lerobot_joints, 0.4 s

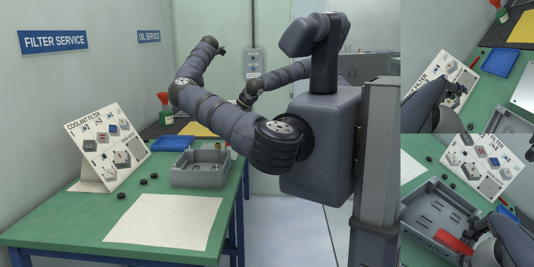R joints -56 127 61 125 78 -51 50, 483 -149 997, 0 0 -100, 89 46 0, 13, tips 16 32 124, 24 59 126, 6 60 125, -10 43 56, -22 41 51. L joints 106 -3 -72 63 63 -97 61, 605 -85 1163, 0 0 -100, -100 0 0, 96, tips 15 12 123, 21 -106 124, 4 -106 125, -13 -107 122, -28 -104 102. Torso joints 638. Base. Camera -299 873 1396, 65 -71 -28, -75 -66 -6
{"right_j1.pos": -55.6, "right_j2.pos": 127.0, "right_j3.pos": 60.6, "right_j4.pos": 124.8, "right_j5.pos": 78.2, "right_j6.pos": -50.9, "right_j7.pos": 50.0, "right_grip.pos": 13, "right_thumb_x.pos": 15.6, "right_thumb_y.pos": 31.7, "right_thumb_z.pos": 124.1, "right_index_x.pos": 24.1, "right_index_y.pos": 59.3, "right_index_z.pos": 125.8, "right_middle_x.pos": 5.7, "right_middle_y.pos": 59.8, "right_middle_z.pos": 124.9, "right_ring_x.pos": -10.0, "right_ring_y.pos": 43.0, "right_ring_z.pos": 56.0, "right_little_x.pos": -21.7, "right_little_y.pos": 41.4, "right_little_z.pos": 51.3, "left_j1.pos": 106.2, "left_j2.pos": -2.7, "left_j3.pos": -71.6, "left_j4.pos": 63.2, "left_j5.pos": 62.6, "left_j6.pos": -96.8, "left_j7.pos": 60.7, "left_grip.pos": 100, "left_thumb_x.pos": 15.1, "left_thumb_y.pos": 12.0, "left_thumb_z.pos": 123.1, "left_index_x.pos": 21.1, "left_index_y.pos": -105.7, "left_index_z.pos": 124.2, "left_middle_x.pos": 4.0, "left_middle_y.pos": -106.2, "left_middle_z.pos": 125.3, "left_ring_x.pos": -12.5, "left_ring_y.pos": -106.9, "left_ring_z.pos": 121.5, "left_little_x.pos": -28.1, "left_little_y.pos": -104.4, "left_little_z.pos": 102.2, "t1.pos": 638.1, "forward.pos": 0.0, "left.pos": 0.0, "turn_left.pos": 0.0}

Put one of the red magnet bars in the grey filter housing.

{"right_j1.pos": -60.2, "right_j2.pos": 143.4, "right_j3.pos": 54.2, "right_j4.pos": 117.8, "right_j5.pos": 68.3, "right_j6.pos": -42.3, "right_j7.pos": 64.7, "right_grip.pos": 0, "right_thumb_x.pos": 18.0, "right_thumb_y.pos": 49.6, "right_thumb_z.pos": 118.1, "right_index_x.pos": 22.1, "right_index_y.pos": 48.7, "right_index_z.pos": 122.6, "right_middle_x.pos": 6.2, "right_middle_y.pos": 52.8, "right_middle_z.pos": 122.2, "right_ring_x.pos": -10.3, "right_ring_y.pos": 42.4, "right_ring_z.pos": 56.2, "right_little_x.pos": -21.1, "right_little_y.pos": 40.6, "right_little_z.pos": 52.1, "left_j1.pos": 106.2, "left_j2.pos": -2.7, "left_j3.pos": -71.6, "left_j4.pos": 63.0, "left_j5.pos": 62.6, "left_j6.pos": -96.8, "left_j7.pos": 60.7, "left_grip.pos": 100, "left_thumb_x.pos": 15.1, "left_thumb_y.pos": 12.0, "left_thumb_z.pos": 123.1, "left_index_x.pos": 21.1, "left_index_y.pos": -105.7, "left_index_z.pos": 124.2, "left_middle_x.pos": 4.0, "left_middle_y.pos": -106.2, "left_middle_z.pos": 125.3, "left_ring_x.pos": -12.5, "left_ring_y.pos": -106.9, "left_ring_z.pos": 121.5, "left_little_x.pos": -28.1, "left_little_y.pos": -104.4, "left_little_z.pos": 102.2, "t1.pos": 637.7, "forward.pos": 0.0, "left.pos": 0.0, "turn_left.pos": 0.0}
